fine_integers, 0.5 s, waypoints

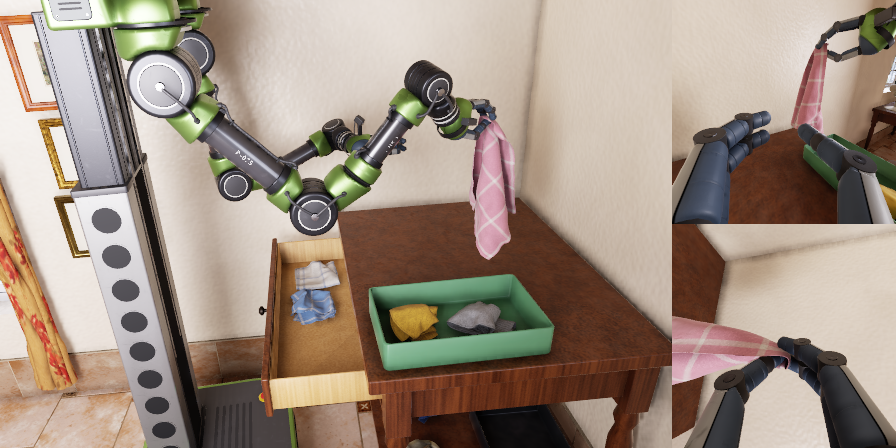R 763 -126 1235, 84 50 -19, 16 10 98, 0, tips 0 -6 146, 12 2 147, -12 5 147. L 616 103 1112, 82 -57 2, -57 -82 -8, 30, tips 0 24 146, 12 -23 147, -12 -23 147. Base. Camera 255 -1214 1542, 12 89 -43, 99 -16 -5
76306,-12558,123531,10021,17689,14568,0,0,-568,14603,1151,179,14694,-1152,519,14719,61599,10348,111249,18599,-6647,19402,2959,0,2394,14574,1152,-2257,14701,-1152,-2291,14665,0,0,0

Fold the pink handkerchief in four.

75951,-12439,123773,9991,17677,14562,0,0,1147,13697,1152,-1114,14086,-1151,-865,14022,61270,10474,111399,18578,-6633,19421,2963,0,2401,14570,1152,-2267,14696,-1152,-2302,14659,-110,17,2
